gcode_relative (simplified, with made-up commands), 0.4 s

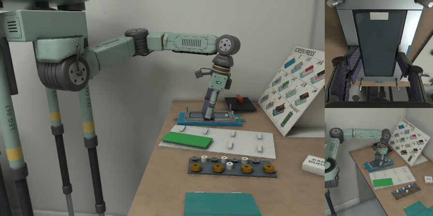R 490 401 37, -22 -13 -97, 52 -86 0, 66. Base. Camera 953 -424 339, -61 74 -29, 78 63 -4

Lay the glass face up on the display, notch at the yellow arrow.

G91 G1 X0.2 Y0.1 Z-2.0 A0.0 B0.0 C0.0 S76.4
